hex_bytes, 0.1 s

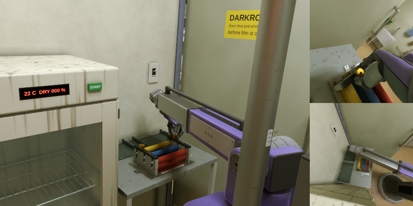R 137 537 1331, 0 100 0, 91 0 -41, 21, tips 14 27 123, 24 61 123, 7 65 122, -7 29 64, -17 31 56. Base. Camera 652, 1 26 96, 100 -5 0

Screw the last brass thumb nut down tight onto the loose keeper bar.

8008008008008017A8C4880080080080080080080080080080E7FF7F7800800800800800800
